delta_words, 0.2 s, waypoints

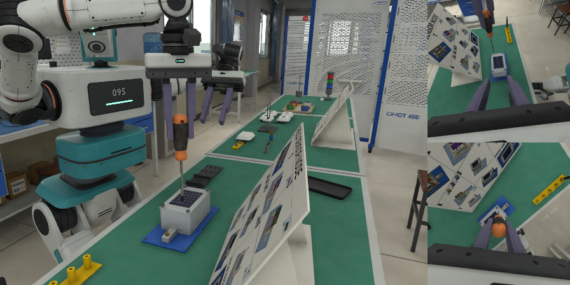R -71 176 649, 0 100 0, -96 0 -27, 33. L -2 198 889, -24 71 -66, -94 0 34, 46. Base. Camera 427, 0 29 96, 100 -1 0

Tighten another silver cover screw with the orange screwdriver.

R left 5 up 1 away 2 ccw 26 close 32 L right 0
